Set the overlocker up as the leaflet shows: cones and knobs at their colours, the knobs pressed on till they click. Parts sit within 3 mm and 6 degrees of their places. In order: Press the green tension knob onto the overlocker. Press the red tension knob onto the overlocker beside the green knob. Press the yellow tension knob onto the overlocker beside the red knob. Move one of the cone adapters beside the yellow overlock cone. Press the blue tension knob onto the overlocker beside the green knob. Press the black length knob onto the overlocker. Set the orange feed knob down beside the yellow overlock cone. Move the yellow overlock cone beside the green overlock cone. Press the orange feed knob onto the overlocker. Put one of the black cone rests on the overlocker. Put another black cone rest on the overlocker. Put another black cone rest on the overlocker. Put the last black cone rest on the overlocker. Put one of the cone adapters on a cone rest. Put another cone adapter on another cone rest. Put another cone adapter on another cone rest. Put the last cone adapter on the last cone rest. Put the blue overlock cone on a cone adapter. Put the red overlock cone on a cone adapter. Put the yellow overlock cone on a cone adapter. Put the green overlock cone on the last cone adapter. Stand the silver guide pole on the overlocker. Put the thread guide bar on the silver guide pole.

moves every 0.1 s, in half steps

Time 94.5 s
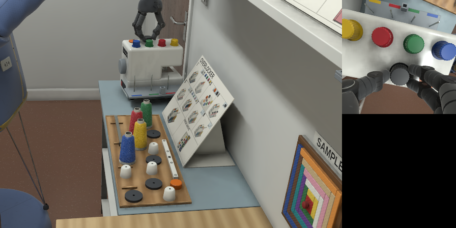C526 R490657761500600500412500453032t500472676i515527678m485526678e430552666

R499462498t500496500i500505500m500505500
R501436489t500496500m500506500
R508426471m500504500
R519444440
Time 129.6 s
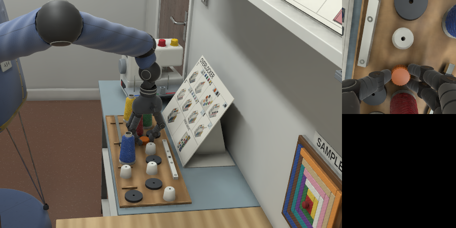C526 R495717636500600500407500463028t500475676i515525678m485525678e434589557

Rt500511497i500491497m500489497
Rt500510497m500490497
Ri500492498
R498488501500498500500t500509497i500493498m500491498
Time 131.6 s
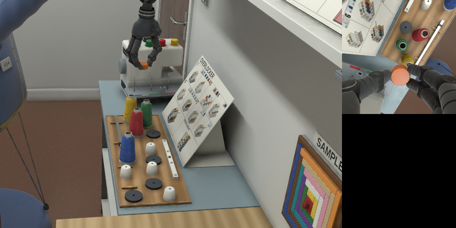C526 R488658685500600500419500441028t500475676i515525678m485525678e429554594

R483460608502488499500t500512496i500491497m500489497e497466586
R482460606501488502500e483456592
R480456604501490502500e486466590
R482460606502490499500e496482585
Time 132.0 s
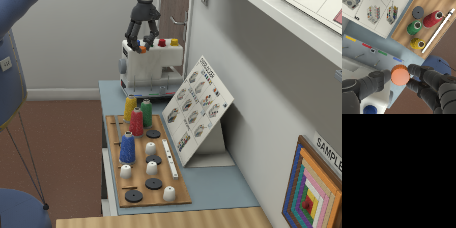C526 R485650707499600499425499434028t500475676i515525677m485525678e426546614

R483462605502490499500e497488584
R480464604502490499500e497490586
R479464606502492499500e495492588
R476468608500492500500e494494589
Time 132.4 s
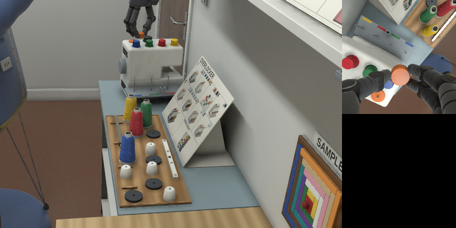C526 R481642730500600500429500429028t500475676i515525677m485525678e424543634

R471476609501494502500e494500589
R471498602502496499500
R470530588502498499500
R475550563
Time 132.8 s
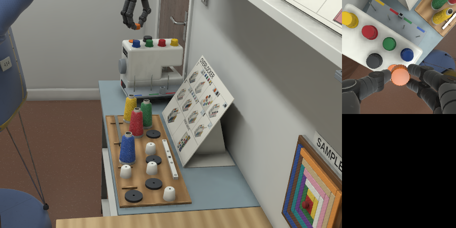C526 R475642751500600500432500427028t500475676i515525677m485525678e424544651

R486556531
R493542511
R497518502
hold
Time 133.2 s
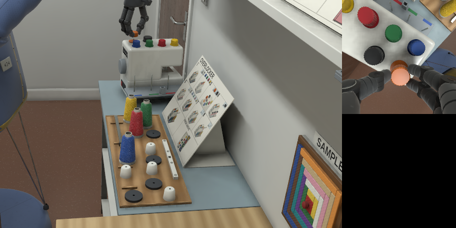C526 R474651756500600500432500427028t500475676i515525677m485525678e429548654

R496498501
hold
hold
Rt500515495i500489497m500487496
R498500501t500524491i500481494m500479493
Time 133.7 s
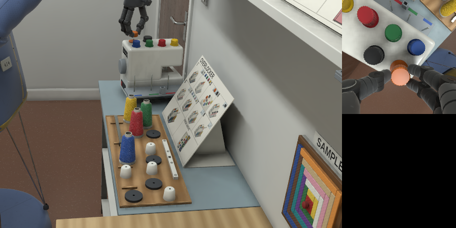C526 R474651756500600500432500427028t500475676i515525677m485525678e429549653

R500504503t500529487i500477492m500476491
R500504503m500475491
R500504503
R500506503t500524490i500482493m500480492
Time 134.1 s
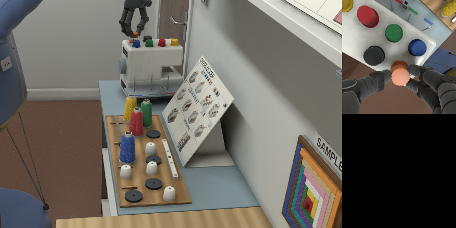C526 R474653756500600500432500427026t500476676i515524677m485524678e430549653

R497508502t500520493i500485495m500483494
R497508502
R497508500
R497508500
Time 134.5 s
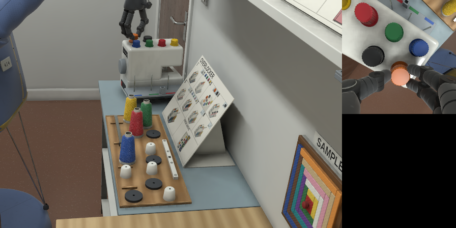C526 R474655756500600500432500427027t500475676i515524677m485524678e431550653

R498506501
R498508501
R498508501
R498508501
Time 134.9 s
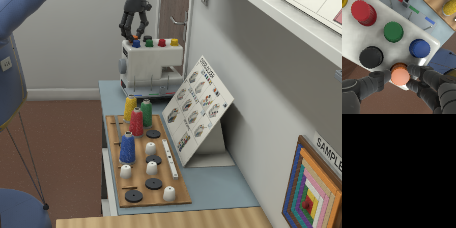C526 R474657756500600500432500427027t500475676i515524677m485524678e432551653

R498508501
R498510501t500521492i500484495
R498512501t500524490i500482494m500480493
R498512501t500527488i500480493m500478492
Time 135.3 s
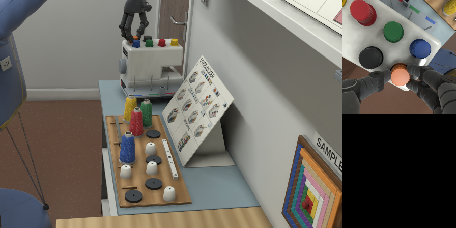C526 R474657756500600500432500427027t500475676i515524677m485524678e433552653

Rt500529487i500478492m500477491
Rm500476491
hold
R497512502
R497516502
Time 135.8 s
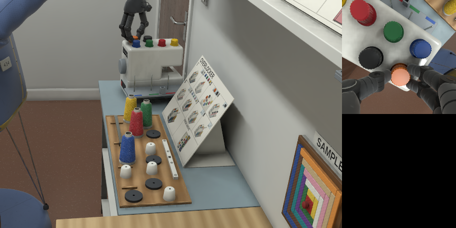C526 R474658756500600500432500427026t500476676i515524677m485524678e433552653

R498520501
R497524500
R498528501
R498534501
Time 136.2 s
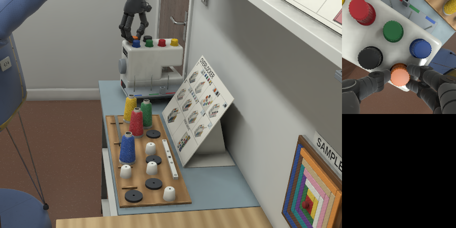C526 R474658756500600500432500427026t500475676i515523676m485523677e433552653

R498538501
R498542501
R500546503
R500500503500500500500
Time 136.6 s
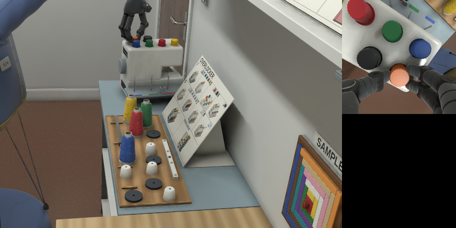C526 R474658756500600500432500427026t500474676i515522675m485523675e433553654

hold
hold
hold
hold
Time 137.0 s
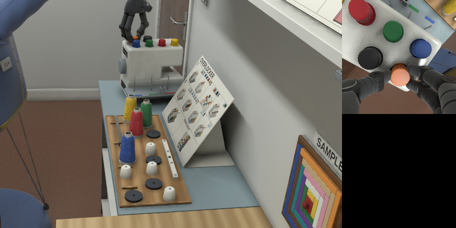C526 R474658756499600500432499427026t500475676i515524676m485524677e433552654

hold
R497498502500500500500
hold
hold
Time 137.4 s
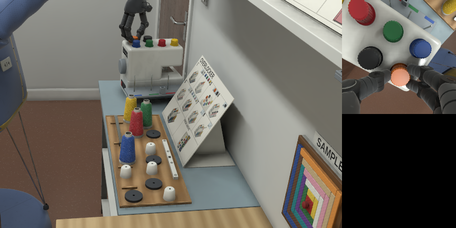C526 R474658756499600499432499427026t500475676i515524676m485524677e433552654

hold
Rt500523490i500484495m500483494
R498500501t500508498i500494499m500494499
R497502500502500496500t500499500i500501500m500501500
Rt500498500i500502500m500502500
Rt500497500i500503500m500503500
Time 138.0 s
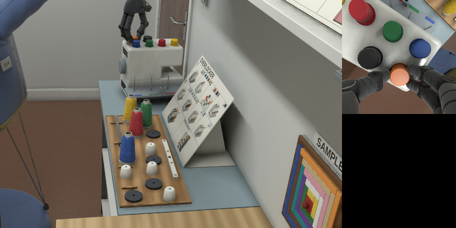C526 R474658756500600500432500427030t500473677i515525677m485525677e433552653

R498502501500500500500i500503500m500503500
hold
R498500501t500498500i500501500
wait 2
R498496501t500498500
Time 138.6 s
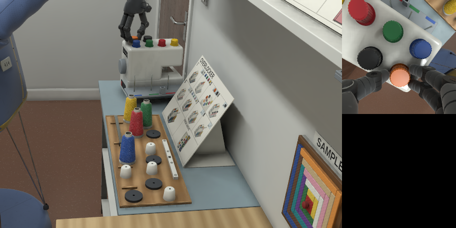C526 R474658756500600500432500427035t500470676i515528677m485528677e433552653

R499480498
R499462493m500501500
R508450468i500502500
R519452440t500499500i500502501m500502501
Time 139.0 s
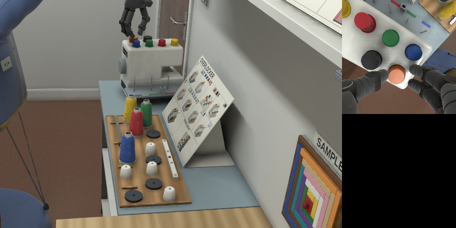C526 R476650751500600500432500427038t500469676i515529677m485529677e430549651

R527472415500502500500i500502501
R527496405500504500500
R525512402498506501500
R520516403498506501500e502504422
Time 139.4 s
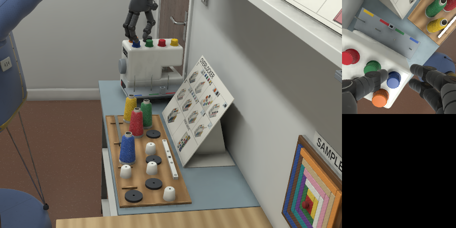C526 R481650733500600501430500429040t500468676i515530678m485530678e430548634

R515516412499506498500
R512514422499506498500
R508510443
R504506463498502501500
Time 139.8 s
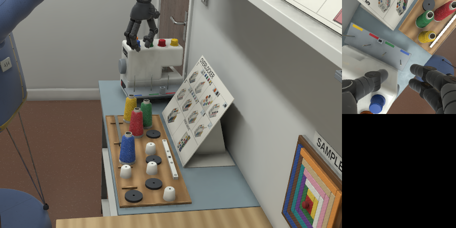C526 R484653715500600501427501431040t500468676i515530678m485530678e430549619

R500502484
hold
hold
hold
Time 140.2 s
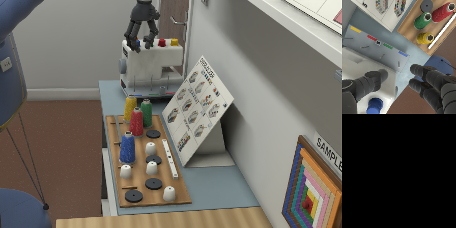C526 R484654713500600500427500432040t500468676i515530678m485530678e430549617

Ri500501500m500501500
Rt500491504i500509503m500509503
Rt500472506i500525505m500528505
Rt500453503i500544503m500541503
Rt500452497i500545499m500549497
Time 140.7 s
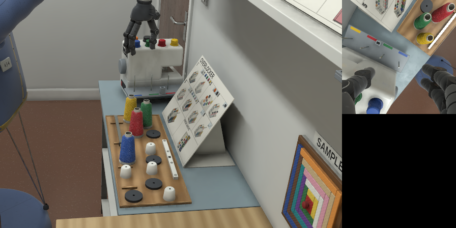C526 R484654713500600500427500432109t500432682i515563683m485563683e430549617

Ri500531496
Rt500484495i500519495m500519495
hold
hold
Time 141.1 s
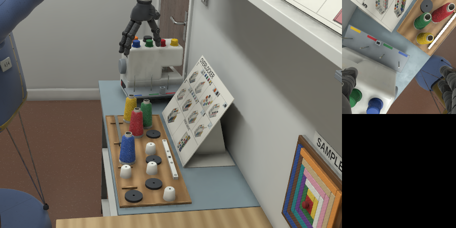C526 R484654714500600500427500432153t500409677i515588678m485589678e430549618

R500492490500502500500t500503500i500497500m500496500
R502486473t500512500i500488500m500488500
R507494444500504500500t500512500i500488500m500488500
R511508420500504500500t500511499i500489499m500489499e491504436
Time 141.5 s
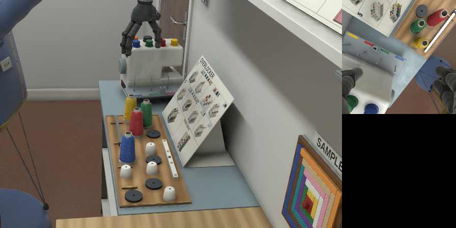C526 R486653705500600500425500433135t500420677i515577678m485578678e428549612

R513520403500506500500t500507500i500489500m500489500
R514524398499508498500t500506500i500489500m500488500
R512528396499508498500t500506500i500488500m500488500
R512528396497506500500t500506500i500488500m500488500e487520426
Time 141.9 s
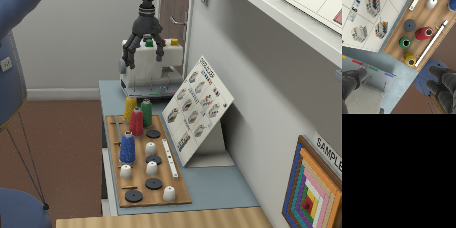C526 R489659682501600501422501437113t500429677i515563678m485563678e426552594

R515528396498506501500t500508500i500488500m500488500e486518430
R514528398498508501500t500508500i500488500m500488500e486520430
R515530396499510498500t500509500i500488499m500488499e487524429
R515530396499510498500t500509500i500488494m500488494e484526431
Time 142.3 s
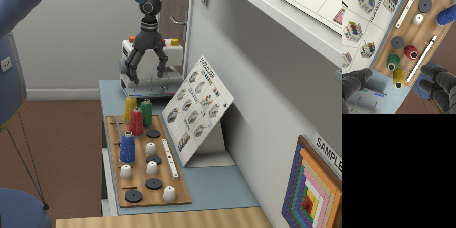C526 R492666659500600501418501442088t500438677i515549677m485549677e422556578

R512530396497508500500t500510500i500488489m500488489
R512528396497508500500t500510500i500494493m500494493
R514528398497508500500t500510499i500497495m500497495
R514530395499508498500t500511492i500500498m500500498e479528440
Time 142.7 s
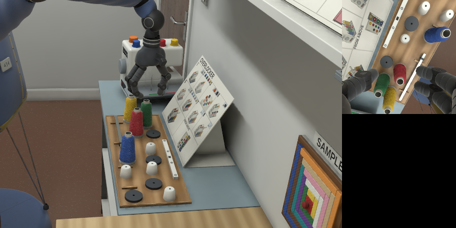C526 R495673636500600501415500447066t500451676i515539668m485539668e418562563

R514530395499510498500i500500499m500500499e478528443
R514528398497510500500t500506501i500495498m500495498e481530446
R514528398497508500500t500499501i500500499m500500499e482530451
R514530398499508498500t500503495i500500499m500500499e480530452
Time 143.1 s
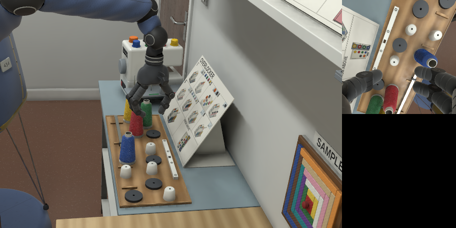C526 R499680613500600501412500453057t500457673i515537666m485537666e413568551

R514530398499508498500t500509494i500496499m500496499
R514532398497508500500t500501495i500501500m500501500
R514536398497508500500t500499498
R515542402497508500500e490536462
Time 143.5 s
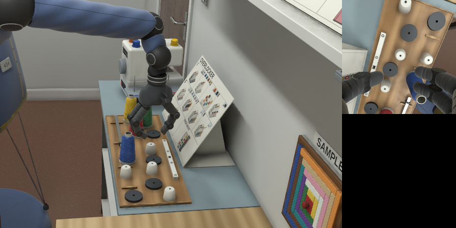C526 R502688590500600501409500458055t500461666i515538666m485538666e408575541

R511552407499508498500e495552455
R512560415499508498500e499570450
R509574424499508498500
R508580443497506500500
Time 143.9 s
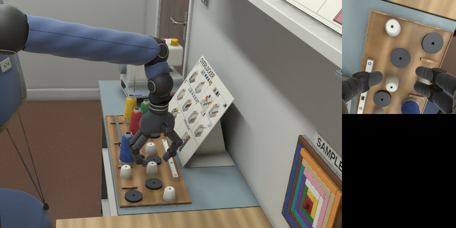C526 R504701574500600501407500463056t500460666i515538666m485538666e407587532

R504568466497504500500e513558474
R500554487499504498500e513562474
R498530497e506540482
R497508502499500498500e503516495
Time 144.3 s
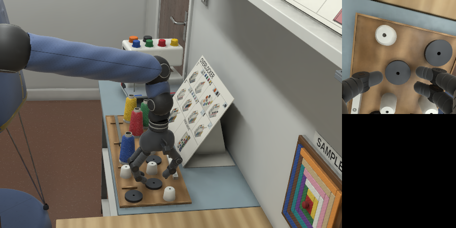C526 R505713569500600500406500466056t500460666i515538666m485538666e409597527

hold
hold
hold
hold
R500514503
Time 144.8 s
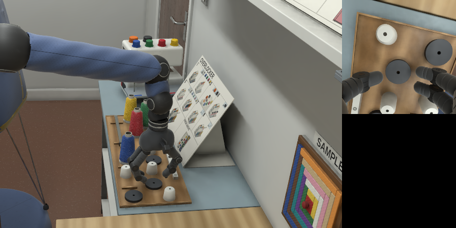C526 R505713569500600500406500465056t500460666i515538666m485538666e409597527

R500530503
R500532503
R498522501
R497508502
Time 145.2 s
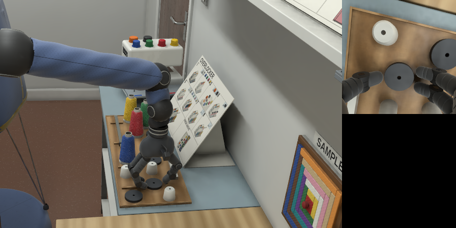C526 R505719569500600500406500465056t500460666i515538666m485538666e411601527

Rt500499500
hold
Rt500499500
R498500501t500502498i500496494m500496494
R498508501t500505494
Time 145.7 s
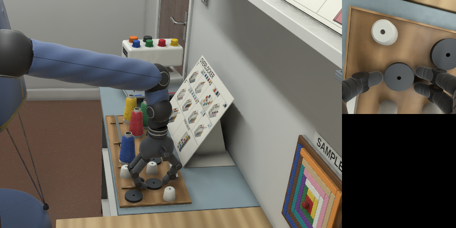C526 R505720569501600500406501465056t500460665i515538666m485538666e410601526

R498514501t500505494i500496495m500496495e508524494
R496512501i500497498m500497498e505530491
R496506501t500501500i500501500m500501500e504526492
R496504501t500504503i500496499m500495499e505518496
